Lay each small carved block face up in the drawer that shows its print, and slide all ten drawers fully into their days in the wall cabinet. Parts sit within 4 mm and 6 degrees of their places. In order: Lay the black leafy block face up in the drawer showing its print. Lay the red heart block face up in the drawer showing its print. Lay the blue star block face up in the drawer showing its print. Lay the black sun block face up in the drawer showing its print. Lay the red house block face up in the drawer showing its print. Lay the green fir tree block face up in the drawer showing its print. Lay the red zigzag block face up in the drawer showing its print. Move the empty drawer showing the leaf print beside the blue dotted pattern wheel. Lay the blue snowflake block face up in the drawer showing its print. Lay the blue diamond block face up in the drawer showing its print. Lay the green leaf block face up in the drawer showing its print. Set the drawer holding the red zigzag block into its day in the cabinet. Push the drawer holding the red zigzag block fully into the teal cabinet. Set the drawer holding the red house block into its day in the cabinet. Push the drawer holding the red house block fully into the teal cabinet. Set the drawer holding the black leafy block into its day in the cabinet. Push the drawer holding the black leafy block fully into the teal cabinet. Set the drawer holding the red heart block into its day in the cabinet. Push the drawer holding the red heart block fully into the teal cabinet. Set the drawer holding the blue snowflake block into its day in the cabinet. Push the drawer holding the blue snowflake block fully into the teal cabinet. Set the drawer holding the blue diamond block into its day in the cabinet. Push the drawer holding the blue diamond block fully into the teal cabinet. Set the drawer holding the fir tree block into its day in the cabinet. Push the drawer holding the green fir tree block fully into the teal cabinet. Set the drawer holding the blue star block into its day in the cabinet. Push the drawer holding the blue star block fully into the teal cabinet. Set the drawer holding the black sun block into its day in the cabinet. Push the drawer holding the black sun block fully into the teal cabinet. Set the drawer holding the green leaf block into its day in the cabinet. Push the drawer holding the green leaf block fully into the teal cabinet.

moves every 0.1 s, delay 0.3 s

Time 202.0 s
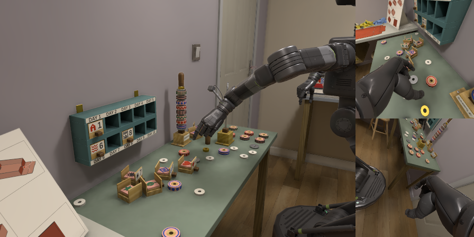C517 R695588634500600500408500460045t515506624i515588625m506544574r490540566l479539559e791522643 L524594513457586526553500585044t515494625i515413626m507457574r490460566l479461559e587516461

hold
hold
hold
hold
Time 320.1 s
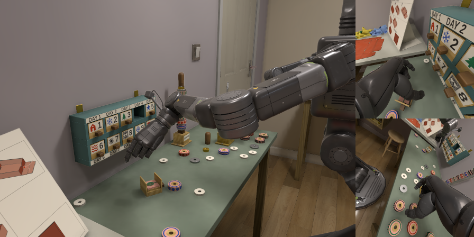C517 R602588551500600500427500432045t515506624i515588625m506544574r490540566l479539559e690522593 L462588448453586521541500591045t516494624i515413625m507456574r490460566l479461559e532538392

B500496500
B500485500
B500471501
B499458501
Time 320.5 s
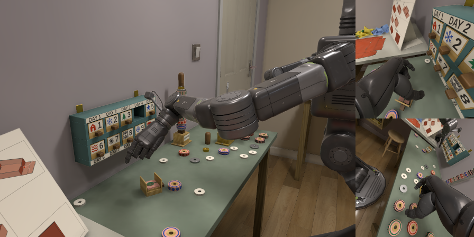C517 R603588551500600500427500432045t515506624i515588625m506544574r490540566l479539559e690522593 L463588447453586521540500591045t516494624i515413625m507456574r490460566l479461559e532538393

B499450501
B499449500
B499454500
B499464501
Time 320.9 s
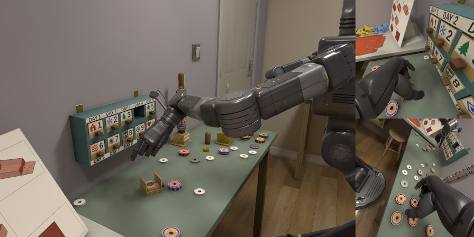C517 R610588563500600501427501431045t515506624i515588625m506544574r490540566l479539559e699521607 L470589459453586521540500591045t516494624i515413625m507456574r490460566l479461559e541538406

B500478501
hold
hold
hold
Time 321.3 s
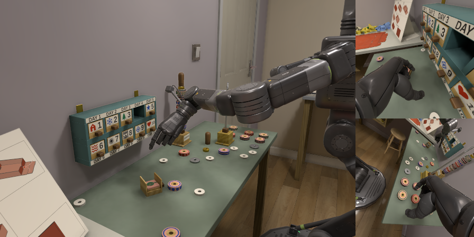C517 R620588580500600500427500431045t515506624i515588625m506544574r490540566l479539559e707522621 L481588475452586520540501592045t516494624i515413625m507456574r490460566l479461559e550538419

hold
hold
hold
hold
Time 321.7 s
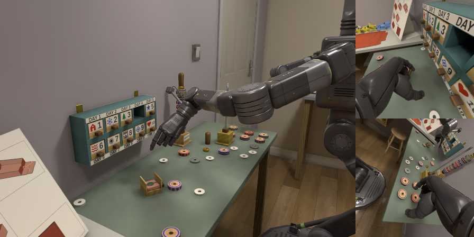C517 R619587578500600501427501431045t515506624i515588625m506544574r490540566l479539559e707522621 L480589473453586521540500592045t516494624i515413625m507456574r490460566l479461559e550538419

hold
hold
L501501495500496500500
L502502491500491500500
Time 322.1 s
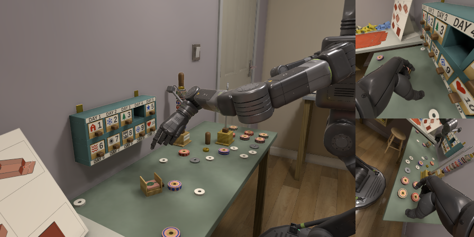C517 R620588579500600500427500431045t515506624i515588625m506544574r490540566l479539559e707522621 L481588475453586521540500592045t516494624i515413625m507456574r490460566l479461559e550538420

L503504487500486499500
L503505485500483499500
L503506483500482499500
L503506483499481499500
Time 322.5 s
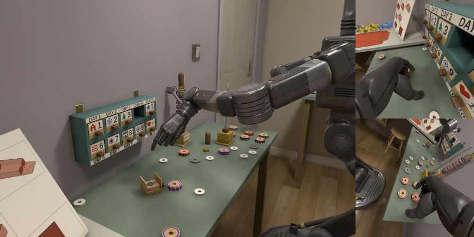C517 R620588579500600500427500431045t515506624i515588625m506544574r490540566l479539559e707522621 L481589472451586517533500594045t516494624i515413625m507456574r490460566l479461559e550539421

L503507482499481498500
L503507483500481498500
L503508482500481499500
L503510483500482499500e498503509
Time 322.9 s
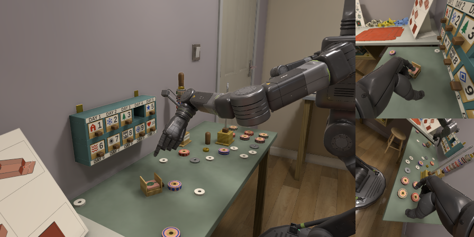C517 R620588579500600500427500431045t515506624i515588625m506544574r490540566l479539559e707522621 L482592465450587504508500600045t516494624i515413625m507456574r490460566l479461559e549541425

L502513482500482499500
L502515482500481499500
L502520483501481499500
L502522483501482499500
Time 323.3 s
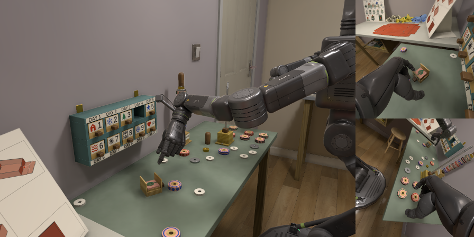C517 R620588579500600500427500431045t515506624i515588625m506544574r490540566l479539559e707522621 L483596457452587491482500598045t516494624i515413625m507456574r490460566l479461559e549543428

L502519486500487499500
L502512491500492499500
L501505496500496500500
hold
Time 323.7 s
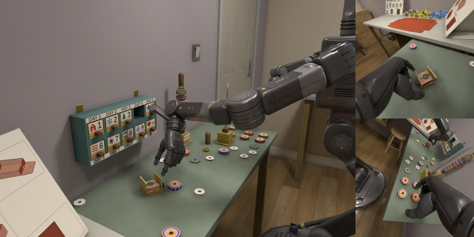C517 R620588579500600500427500431045t515506624i515588625m506544574r490540566l479539559e707522621 L484604450457588480457500590045t516494624i515413625m507456574r490460566l479461559e549547433

hold
hold
L498507498
L495515497
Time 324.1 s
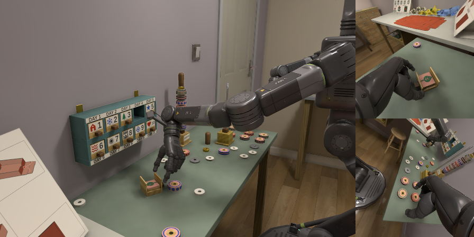C517 R620588579500600500427500431045t515506624i515588625m506544574r490540566l479539559e707522621 L484607449459588478453500588045t516494624i515413625m507456574r490460566l479461559e549548434

L493521496500499500500
L492521496
L493516496
L496510497
hold
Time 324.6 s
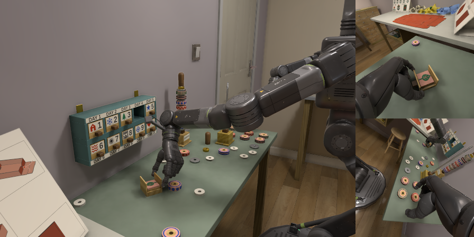C517 R620588579500600500427500431045t515506624i515588625m506544574r490540566l479539559e707522621 L482613447459588478452500588045t516494624i515413625m507456574r490460566l479461559e550550440

hold
L500499500
hold
hold
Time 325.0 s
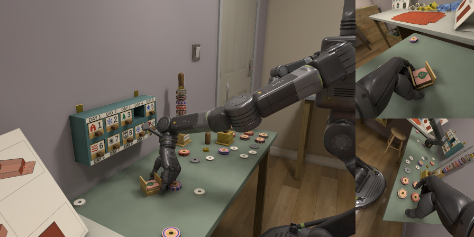C517 R620588579500600500427500431045t515506624i515588625m506544574r490540566l479539559e707522621 L480617447459588477452500588045t516494624i515413625m507456574r490460566l479461559e550551442

Lt500494500i500506500
Lt500489500i500512500
Lt500488500
Lt500495500i500505500m500500499
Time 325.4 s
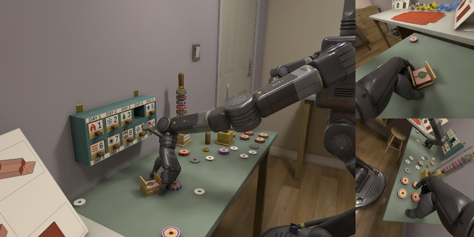C517 R620588579500600500427500431045t515506624i515588625m506544574r490540566l479539559e707522621 L480617447459588477452500588044t516493624i515414625m507456574r490460566l479461559e550551442

Lt500487499i501512499m500500497r500500498l500499498
Lt501479497i502521497r500500497l501500497
L501492499t501478496i502522496m500500497l501499497
L501479499t502476496i503525495m500500497r500500497l501499498
L500464501500503501500m500500497r500500497l501499498e496484480
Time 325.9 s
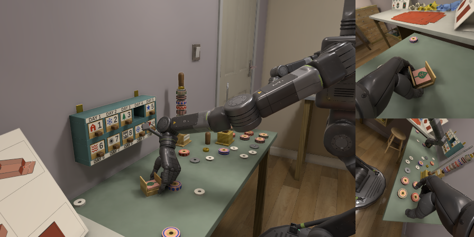C517 R620588579500600500427500431045t515506624i515588625m506544574r490540566l479539559e707522621 L480617447459588477452500588035t515488625i515419625m507456573r490460565l478461558e550551442

L501453506500507501500m500500497l500500498e496480475
L502453510499512502500i502524495m500500497r500500497l500500498e497481474
L503461513499516502500
L502470515499519502500m500500497r500499497l500499498
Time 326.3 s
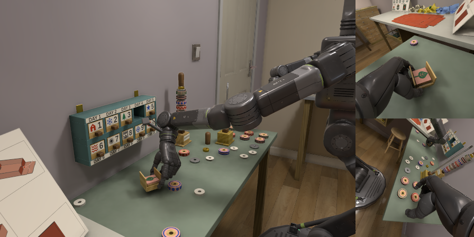C517 R620588579500600500427500431045t515506624i515588625m506544574r490540566l479539559e707522621 L480607447458588479454500589034t515487624i516420625m507456569r490460561l479460555e548546435

L501474515499520503500
L501475516499520503500m500500497l500499498
L502476516500520503500m500499498r499499499
L502476516500519503500
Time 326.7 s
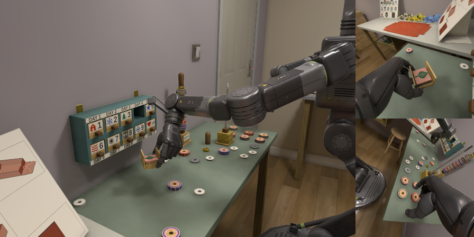C517 R620588579500600500427500431045t515506624i515588625m506544574r490540566l479539559e707522621 L480593453451587488476500597034t515487624i516420625m507456565r490459558l479459553e549541426

L502476515500519503500
L502475515500519503500r500499499
L502475515500520503500
L501475516501520503500e503486485
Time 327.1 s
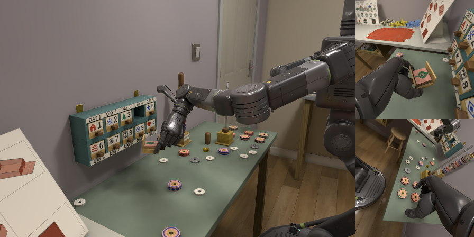C517 R620588579500600500427500431045t515506624i515588625m506544574r490540566l479539559e707522621 L481583460446584502503500600035t515487624i516420625m507455563r490458557l478459551e550537419

L500476515501520503500
L497476517501519502500
L492476520501519502500
L488481520501515502500
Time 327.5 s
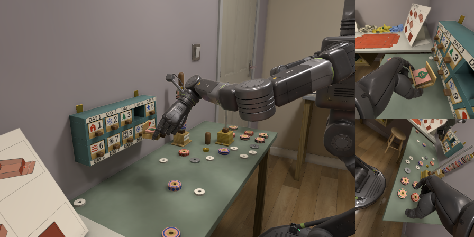C517 R620588579500600500427500431045t515506624i515588625m506544574r490540566l479539559e707522621 L481573467446582517530500595035t515487624i516420625m507455563r490458556l478458551e551532413

L485490515501508501500
L487497509
L493499504t503476496r500499500
L498499501
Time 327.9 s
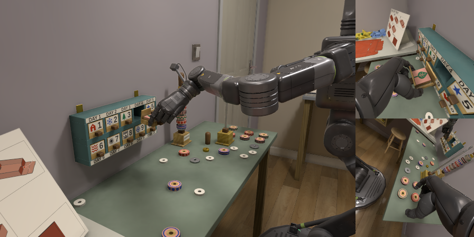C517 R620588579500600500427500431045t515506624i515588625m506544574r490540566l479539559e707522621 L478565475449581530551500586035t515487624i516420625m507455563r490458556l478458551e550530413

L500499500500500501500
hold
hold
hold
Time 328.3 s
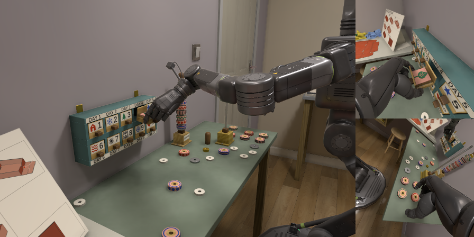C517 R620588579500600500427500431045t515506624i515588625m506544574r490540566l479539559e707522621 L475565477449581531552500585035t516487625i516420625m507455563r490457556l478458551e550530415

L500500500
L499500501501500501500
L497501503502500502500
L496501503502500502500
L496501503
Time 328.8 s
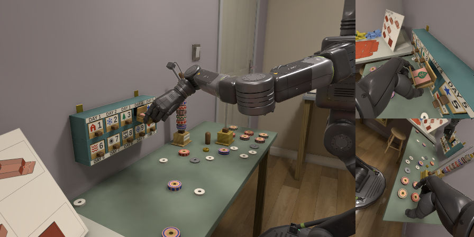C517 R620588579500600500427500431045t515506624i515588625m506544574r490540566l479539559e707522621 L475565477449580531552500585035t516487625i516420625m507455563r490457556l478458551e550530415

L496501503501500501500
L496502503
L496502503
L495500502499500499500
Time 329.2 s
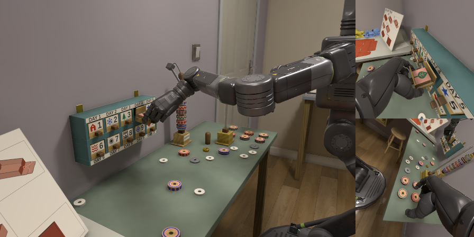C517 R620588579500600500427500431045t515506624i515588625m506544574r490540566l479539559e707522621 L473566478447578533552499585035t516487625i516420625m507455563r490457556l478458551e549531416

L495498502498500497500
L495496503497500496500
L495496504497500496500
L495496503498500497500e496494508
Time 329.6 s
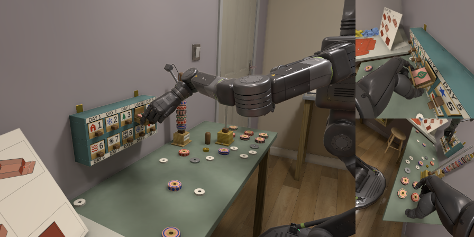C517 R620588579500600500427500431045t515506624i515588625m506544574r490540566l479539559e707522621 L471567479448579532552499585035t516487625i516420625m507455563r490457556l478458551e549532418

L495497503499500498500
L496498503
L496499503500500499500
L495498503500500499500
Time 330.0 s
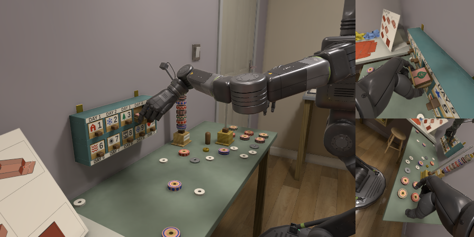C517 R620588579500600500427500431045t515506624i515588625m506544574r490540566l479539559e707521621 L469566481452582530552500585035t516487625i516420625m507455563r490457556l478458551e547530422

L494498504500501499500
L494499503499500499500
L495499503499500499500
hold
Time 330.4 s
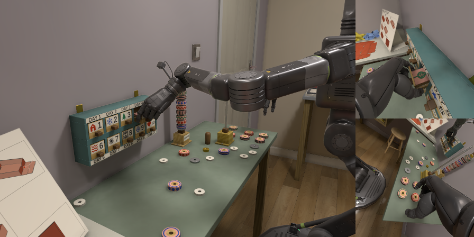C517 R620588579500600500427500431045t515506624i515588625m506544574r490540566l479539559e707522621 L467566482453583530552499585035t516487625i516420625m507455563r490457556l478458551e546530424

hold
hold
Lt501480497i501519497
Lt500492499i500507499
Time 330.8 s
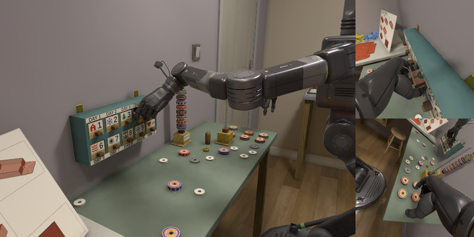C517 R620588579500600500427500431045t515506624i515588625m506544574r490540566l479539559e707522621 L466565483454584529553500585035t516487625i515420625m507455563r490457556l478458551e545530426

L499500500t500501500i500499500
Lt500501500
Lt500502500i500499500
Lt500502500i500498500
Lt500505500i500495500m500500501r500500501l500500501
L501499499i500495500m500501505r500502503
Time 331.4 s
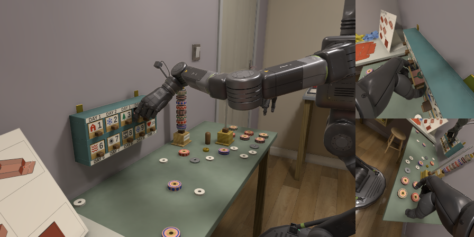C517 R620588579500600500427500431045t515506624i515588625m506544574r490540566l479539559e707522621 L465566483454584529553499585038t516490624i515418625m507455563r490457556l478458551e545530426

Lm500500506r500503504l501502505
Lt499501500m500500506r500503504l500501503
L502499499t499500500m500500506r500501506l501503504
L510497494m500501505l501502503
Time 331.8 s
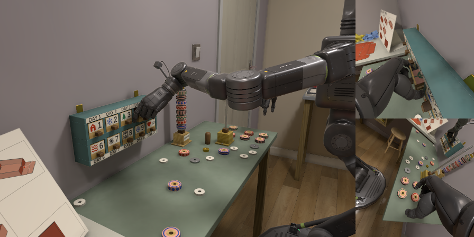C517 R620588579500600500427500431045t515506624i515588625m506544574r490540566l479539559e707522621 L465566483454584529553499585045t516494624i515413625m507456567r490459559l478459553e545530426

L521496488500502500500
L529496488500505500500r500500502l500500502
L533498494500508499500
L530499505500509499500
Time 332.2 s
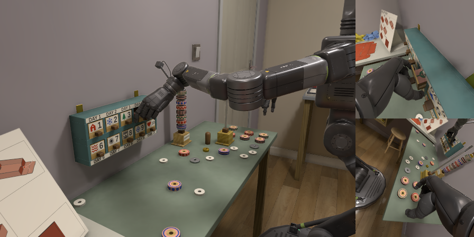C517 R620588579500600500427500431045t515506624i515588625m506544574r490540566l479539559e707522621 L469565481454584529553500585045t515494624i515413625m507456574r490460565l479462558e547529422

L524500514500508500500l500499501e503498492
L511500517500505500500
L499499514
L490499511
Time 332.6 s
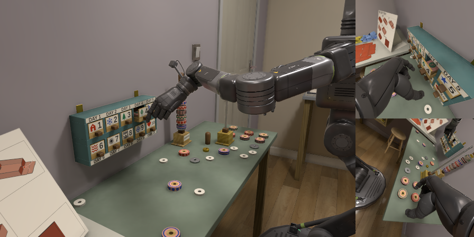C517 R620588579500600500427500431045t515506624i515588625m506544574r490540566l479539559e707522621 L481565482458584534562499578045t515494624i515413625m507456574r490460566l479462559e550529414

L485499510
L485499508
L487499507
L492499505
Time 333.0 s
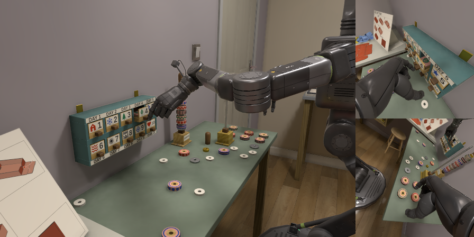C517 R620588579500600500427500431045t515506624i515588625m506544574r490540566l479539559e707522621 L478565487459584535564499577045t515494624i515413625m507456574r490460566l479461559e548530419

hold
hold
hold
L511499493
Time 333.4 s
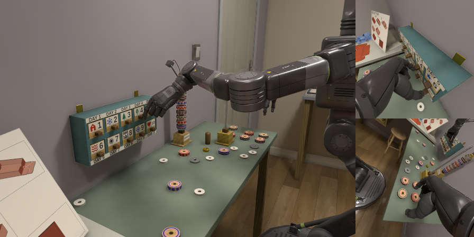C517 R620588579500600500427500431045t515506624i515588625m506544574r490540566l479539559e707522621 L475565489459584535564499577045t515494624i515413625m507456574r490460566l479461559e547530422

L523499486
L536499478e513495468
L543499474e516492464
L547499472
L546500473
